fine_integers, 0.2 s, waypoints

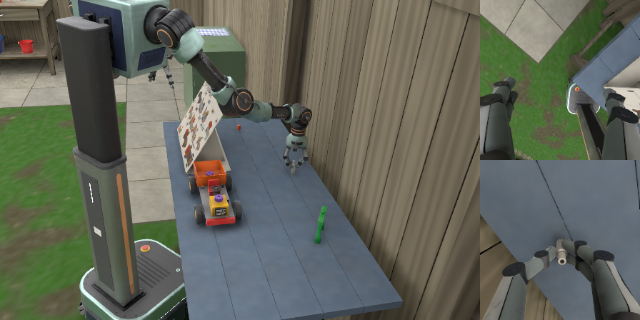R 492 -491 843, 0 1 -100, -47 88 0, 7, tips 0 -13 145, 12 11 147, -12 12 146. L 515 335 990, 0 0 -100, 0 -100 0, 126, tips 0 75 145, 12 -74 147, -12 -74 147. Base. Camera -903 -1250 1778, 69 52 -51, 62 -79 4
49219,-49051,84267,-7587,30429,73,737,0,-1310,14530,1152,1071,14669,-1151,1204,14631,51460,33458,98973,-31404,18,22,12610,0,7514,14545,1151,-7406,14654,-1152,-7406,14654,0,0,0

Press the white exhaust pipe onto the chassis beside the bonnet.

49150,-48866,84383,-7591,30427,75,0,0,381,13756,1151,-100,14131,-1151,-53,14145,51466,33440,98982,-31404,17,34,12610,0,7515,14544,1151,-7410,14652,-1152,-7410,14652,-2,5,0
